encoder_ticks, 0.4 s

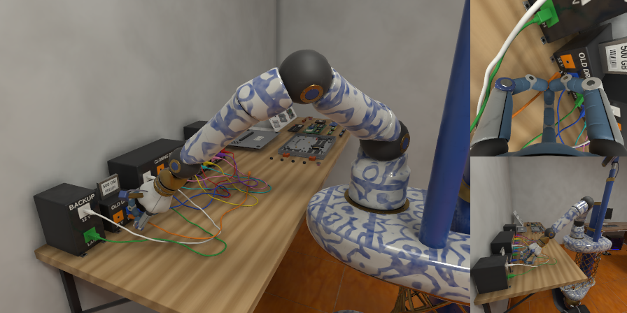R joints -66 54 -43 97 55 6 50, 627 306 60, 69 3 -73, 42 -84 36, 4, tips 0 -10 133, 9 5 132, -9 6 133. Torso joints 495. Base. Camera 42 841 494, 43 -83 -34, -89 -45 -4
1298,2660,1554,3148,2675,2120,2622,4,0,-10,133,9,5,132,-9,6,133,495,0,0,2048

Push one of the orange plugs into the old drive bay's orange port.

1307,2746,1512,3068,2692,2159,2672,2,0,-9,132,8,4,131,-8,4,132,495,0,0,2048
